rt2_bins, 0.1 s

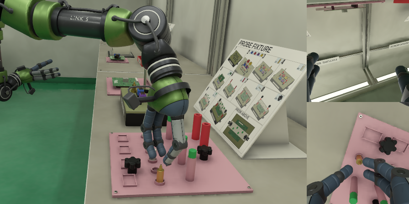R 473 -440 67, -1 2 -100, -42 91 2, 17, tips 0 -17 145, 12 17 147, -12 16 146. L 148 365 80, 91 27 31, -32 94 14, 126, tips 0 75 145, 12 -74 147, -12 -74 147. Base. Camera 355 -961 325, 17 94 -28, 99 -16 6

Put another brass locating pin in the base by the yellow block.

0 128 128 123 128 128 128 221 128 128 128 128 128 128 128 128 128 128 128 128 128 128 128 0 128 128 128 128 128 128 128 128 128 128 128 128
